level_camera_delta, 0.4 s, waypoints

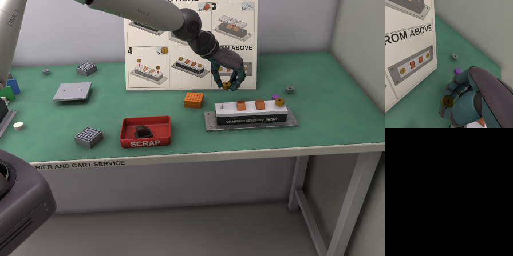R 82 502 903, 0 99 12, 98 -3 21, 18, tips 15 29 124, 21 61 125, 4 63 126, -13 56 122, -28 58 109. Base. Camera 572, -2 59 81, 100 4 0

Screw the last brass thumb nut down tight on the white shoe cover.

R481479409500517501484t501513497i500493498m501494498r500500500l500500500 B500500500
